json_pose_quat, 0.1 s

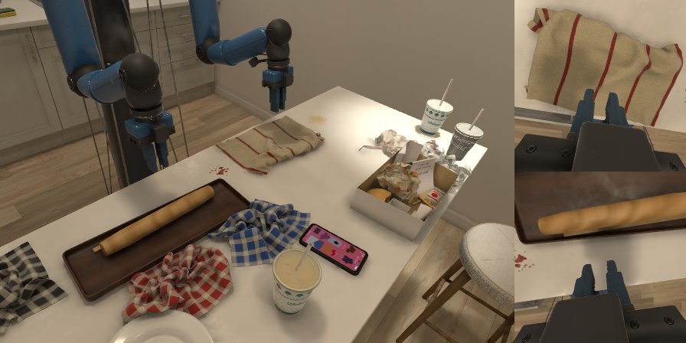R 466 -225 1048, 12 0 -99, 0 -100 -1, 20. L 470 224 1056, 15 0 -99, -1 -100 -1, 19. Base. Camera 1045 -562 1560, -49 61 -63, 73 68 9
{"right": {"position": [0.466, -0.225, 1.048], "rotation": [0.002, -0.998, 0.003, -0.060], "gripper": 0.020}, "left": {"position": [0.470, 0.224, 1.056], "rotation": [0.002, -0.997, 0.003, -0.075], "gripper": 0.019}, "base": [0.000, 0.000, 0.000]}

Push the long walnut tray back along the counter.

{"right": {"position": [0.475, -0.255, 1.046], "rotation": [0.000, -0.998, 0.003, -0.059]}, "left": {"position": [0.479, 0.180, 1.055], "rotation": [-0.001, -0.997, 0.003, -0.074]}}
